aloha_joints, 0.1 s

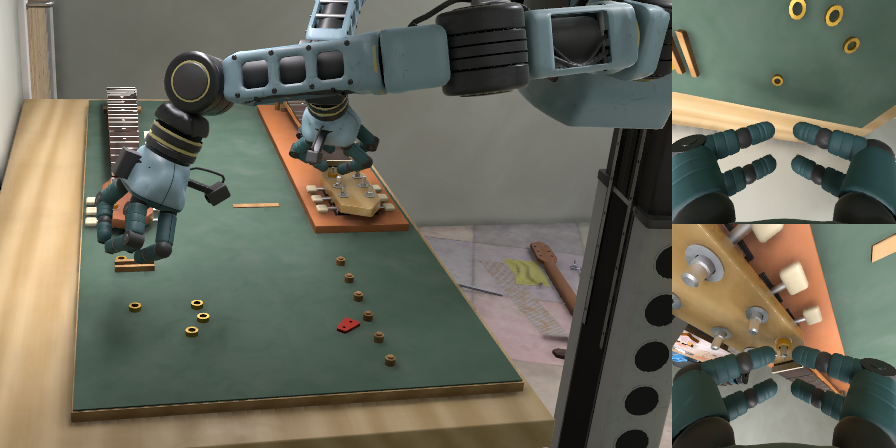R joints 93 0 -111 78 -78 102 -81, 397 -43 64, -20 -49 -85, 92 -38 0, 13, tips 19 -15 109, 19 15 109, -19 14 109, -19 -14 109. L joints 94 37 -111 57 -97 56 138, 693 354 90, 42 16 -89, -37 93 -1, 15, tips 19 15 110, 19 -16 110, -19 -15 109, -19 15 109. Torso joints 719. Base. Camera 580 1346 574, -12 -91 -40, -99 10 7
[1.638, 0.649, -1.930, 0.993, -1.694, 0.982, 2.401, 0.13, 0.019, 0.015, 0.110, 0.019, -0.016, 0.110, -0.019, -0.015, 0.109, -0.019, 0.015, 0.109, 1.624, -0.001, -1.937, 1.369, -1.357, 1.773, -1.420, 0.12, 0.019, -0.015, 0.109, 0.019, 0.015, 0.109, -0.019, 0.014, 0.109, -0.019, -0.014, 0.109, 0.719, 0.000, 0.000, 0.000]

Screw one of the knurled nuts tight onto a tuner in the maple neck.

[1.640, 0.648, -1.930, 0.993, -1.694, 0.983, 2.401, 0.13, 0.019, 0.015, 0.110, 0.019, -0.016, 0.110, -0.019, -0.015, 0.109, -0.019, 0.015, 0.109, 1.718, 0.000, -2.003, 1.613, -1.587, 1.676, -1.838, 0.12, 0.019, -0.015, 0.109, 0.019, 0.016, 0.109, -0.019, 0.014, 0.108, -0.019, -0.014, 0.108, 0.719, 0.000, 0.000, 0.000]
